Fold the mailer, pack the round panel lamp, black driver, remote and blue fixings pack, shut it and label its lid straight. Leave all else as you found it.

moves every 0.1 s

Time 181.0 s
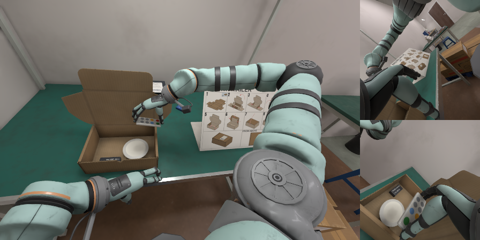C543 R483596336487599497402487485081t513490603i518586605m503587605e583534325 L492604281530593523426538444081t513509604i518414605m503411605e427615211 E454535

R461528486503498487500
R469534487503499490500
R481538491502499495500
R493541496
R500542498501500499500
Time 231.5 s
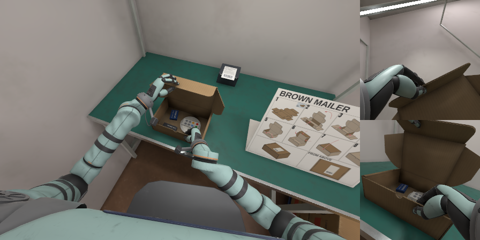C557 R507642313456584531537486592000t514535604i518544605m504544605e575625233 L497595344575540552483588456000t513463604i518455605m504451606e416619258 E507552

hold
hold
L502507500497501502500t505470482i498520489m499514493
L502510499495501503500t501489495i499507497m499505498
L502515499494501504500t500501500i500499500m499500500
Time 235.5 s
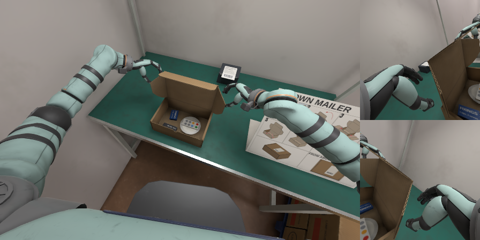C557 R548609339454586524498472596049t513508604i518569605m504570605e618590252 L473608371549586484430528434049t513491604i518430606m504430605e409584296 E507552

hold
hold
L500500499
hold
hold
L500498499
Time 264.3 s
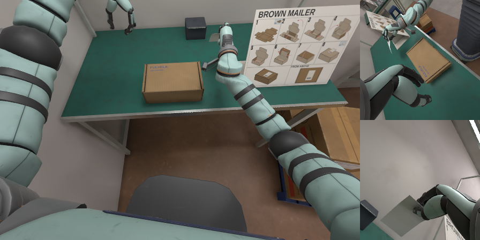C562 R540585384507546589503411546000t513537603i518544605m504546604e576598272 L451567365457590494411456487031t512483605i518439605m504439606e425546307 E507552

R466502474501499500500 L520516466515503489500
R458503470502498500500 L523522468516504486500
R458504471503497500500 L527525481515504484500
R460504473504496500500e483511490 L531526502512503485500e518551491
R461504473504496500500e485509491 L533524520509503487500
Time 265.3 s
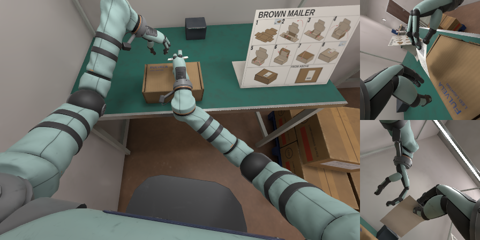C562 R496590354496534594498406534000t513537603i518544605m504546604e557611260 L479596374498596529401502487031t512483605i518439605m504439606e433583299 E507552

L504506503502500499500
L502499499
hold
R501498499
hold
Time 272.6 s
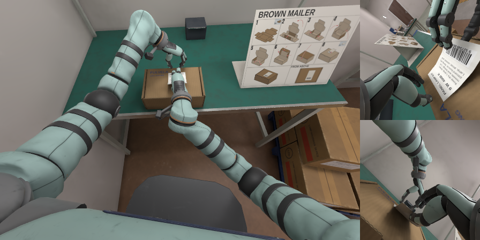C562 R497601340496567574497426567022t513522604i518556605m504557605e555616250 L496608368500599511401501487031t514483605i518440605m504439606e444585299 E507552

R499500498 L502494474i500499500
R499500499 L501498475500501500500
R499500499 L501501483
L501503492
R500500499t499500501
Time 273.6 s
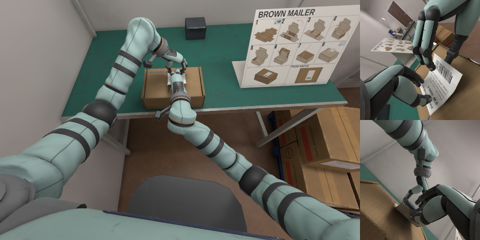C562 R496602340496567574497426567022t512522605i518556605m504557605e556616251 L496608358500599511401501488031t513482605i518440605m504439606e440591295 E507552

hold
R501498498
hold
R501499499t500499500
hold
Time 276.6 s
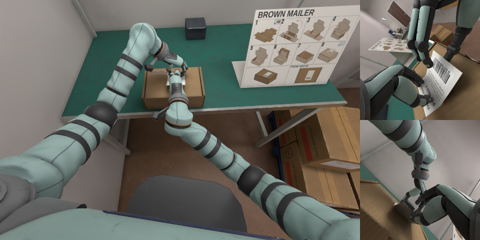C562 R495603339499567574499426567022t513522605i518556605m504557605e554616251 L496611358500599511401501488031t512483604i518440605m504439606e440593294 E507552

R500498495
R500499495 Li500498500
R501499495
hold
hold
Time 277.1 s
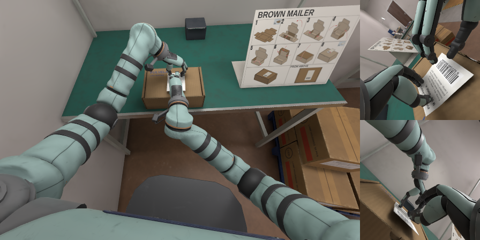C562 R495603337499567575499425567022t512522604i518556605m504557605e554617250 L496611358499599511401501488031t512482604i518439605m504439606e440593295 E507552

Lt501500500
Li500498501
hold
hold
Li501497501
R501499501
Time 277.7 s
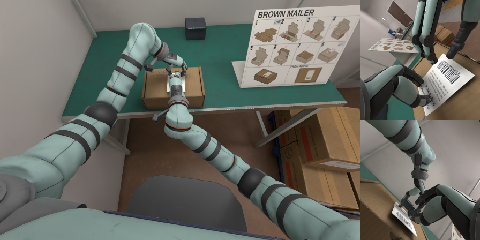C562 R495603337499567574499425567022t512522604i518556605m504557605e554617250 L496611358500599511401501488031t513483604i518440605m504439606e440593295 E507552

hold
R500499500
hold
hold
R504500502500499500500t500505500i500497500m500495500 Li500496500
R508502504500498500500
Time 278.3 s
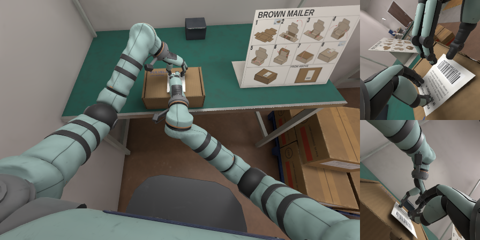C562 R496603338499567574499425567020t512523604i518556605m504556605e555617251 L496611358500599511401502488031t513482604i518439605m504439606e440593295 E507552

R506505505500498500500i500497500m500495500
R502507504t500504500i500496500m500495500 Lt501500501
R501510503t500504500m500495500
R500511502t500504500i500496500m500495500
R500511501t500504500i500496500m500494500 L500506500i500498501
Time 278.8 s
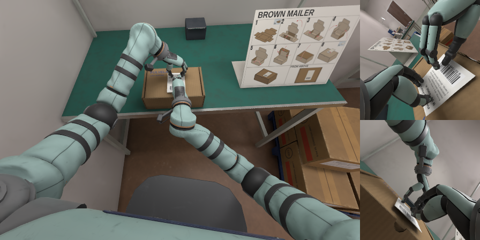C562 R497608340498567575498425567006t513530605i518550605m504547606e558617251 L496611358499599511401501488031t513482605i518438605m504439606e440593295 E507552

R500510501t500505500i500496500m500494500 L500507500
R501508501t500505500i500496500e504499501
R500506500t500505500i500496500e504499502
R500504500i500496500 L500503500t501500500i500499500
Rt500502499i499497499m500498499 L500499500
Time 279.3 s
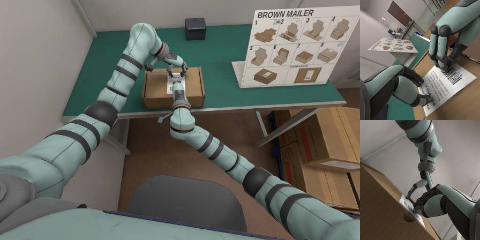C562 R497612340497566575498425566000t513538604i518546606m504543606e559617251 L496611359500599511401501488031t512482605i518438606m504439606e440593295 E507552

Rt502514494i499489495m500494496 L500494500
Rt504526486i498480490m501489494 L500490498
Rt505532479i498476486m501487492 L500489490i500501500
Rt504523486i498482491m502492495 L501492483t499500500i500502500
Rt503513492i499489495m502493497 L501498480e498510492
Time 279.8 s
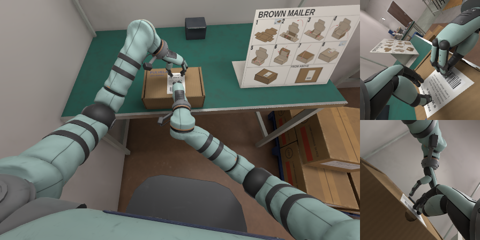C562 R497612340498567574498426567000t511545601i518542604m502539604e559617250 L496608355500599511401501488031t513482605i518438606m504439606e438593293 E507552

Rt502503497i500495498m501498499 L501503482
Rt500495501i500501501m501501500 L501507489
Rt499495501i499502501m500501500 L500509496
Rt499496501 L500508499
L501506499
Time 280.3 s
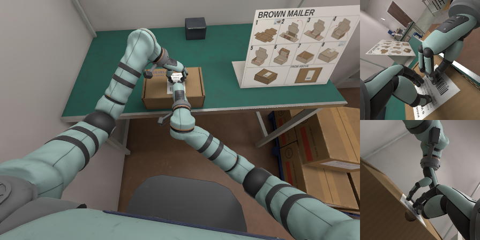C562 R497612340498567574498426567000t513542601i519545606m503540604e559617250 L496611350500599511401501488031t512483605i518439605m504439606e437598290 E507552

Rt498496500i500499500 L501506499
R501499500
R501496501i500500501 L500502500t502499500
R500492500 L500498500i501499500
R500488494 L500493500
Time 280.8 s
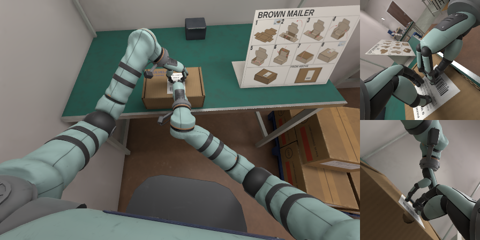C562 R497611340497567574498426567000t513541600i520546607m504539604e558617250 L496611350499599511401501488031t512483605i518440605m504439606e437597290 E507552

R501485486 L500489497i500499500
R501485476 L500489489
R504486471 L501492481
R518486475502498500500i500498499e520506487 L501497477
R533485481505496500500e538503490 L501503479t499500500
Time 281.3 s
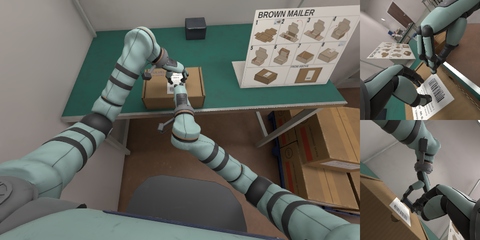C562 R501604329496566575497425566000t513541600i520546606m504539604e562620244 L497608344500599511401501488031t513482605i518439605m504439606e434599289 E507552

R540485485506496501500e545500489 L502507488
R542485486505496501500e547497487 L502509496
R541485485505496500500e548493486 L500508498
R537486485506496500500e545491485 L499506499
R523490491 L500504499
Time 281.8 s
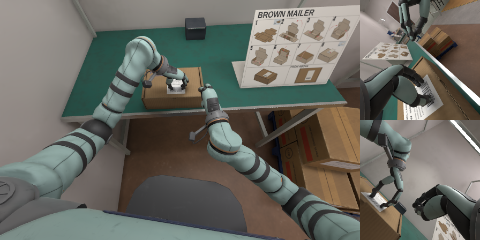C562 R521596321489558581492419558000t513541600i520545606m504539604e587618236 L497612341500599511401501488031t512482605i518439605m504439606e433602286 E507552

R508496497 L500505500t501500500
R501499501500500500500
Ri499499500 L499505500
Lt502500500
hold
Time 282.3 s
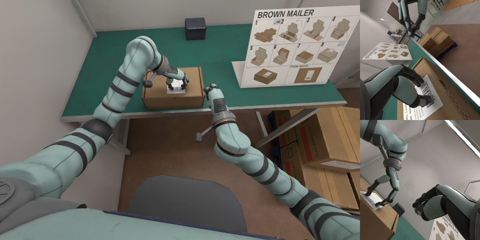C562 R523595321489557581492418557000t513541600i520546606m504539604e589617236 L497612341500599511401501488031t511483604i518439605m504439606e433602286 E507552

Rt498497501m500502501 L499504500t503502500i500497500m500497499
Rt497489503i501505501m499510503 L499499500t503509500i500490500m500492499
Rt497474504i501518502m499523503 L498491500t503513500i500485500m500490500e502498503
Rt497466502i501524501m499530502 L496471498500499499500t502514500i500486500e497490509
Rt500474500i500521499m500520499 L490456495500497498500t499505500i500496500e488483513
Ri498512498m501513498 L473461490500493494500t498500500i500502500e474491501
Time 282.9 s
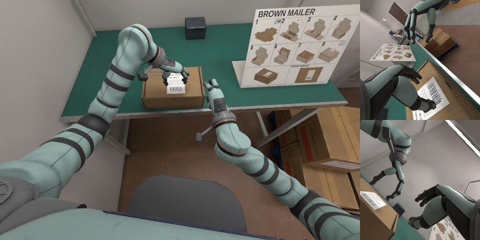C562 R523595320489558581492418557044t510511604i521568608m503566606e589617235 L494601340501599511401502486057t514496604i518424605m504429605e431598289 E507552

Rt501495500m501506499 L457474486500490491500e464504485
Ri498502499 L449482484500488489500t499498500e461511474
L447487484500487489500e462512469
R500499499t501500500 L448488484500487489500e465511465
L448488484500487489500e469510464
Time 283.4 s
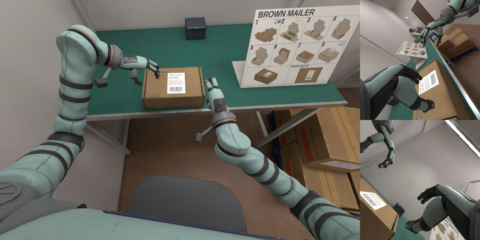C562 R523595320488558581492418557054t511506604i518573606m504572605e589617235 L469591332518597514409522465053t513494604i518427605m504428605e411602275 E507552

Rt501501501i499499499 L448488483500487489500e473509463
L452489484500488490500e478507465
L470493490500492494500
L490498497
L499499500
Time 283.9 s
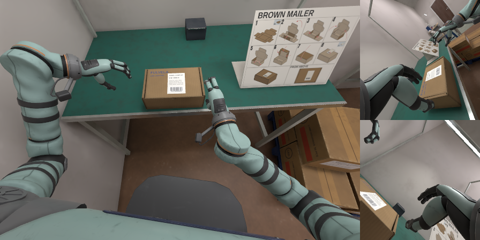C562 R523595321489557581492418557053t512507605i517572605m504572605e590617235 L450587327529594519420535450053t513494604i518428605m504428605e402606261 E507552

hold
hold
hold
hold
hold
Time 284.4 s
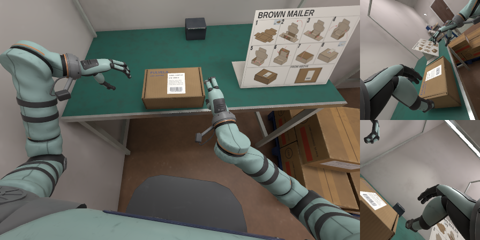C562 R523595320489558581492418557053t512507605i517572605m504572605e589617235 L450587327529594518420534450053t513494604i518428605m504428605e401605261 E507552

L501499499
hold
hold
hold
hold
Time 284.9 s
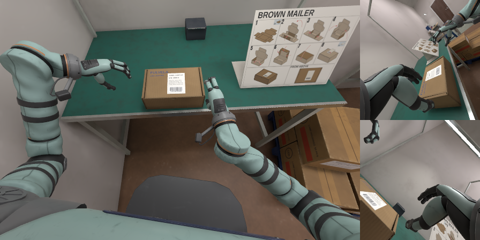C562 R523595320489558581492418557053t512507605i517572605m504572605e589617235 L450587327529594518420534450053t513494604i518428605m504428605e401605261 E507552

done
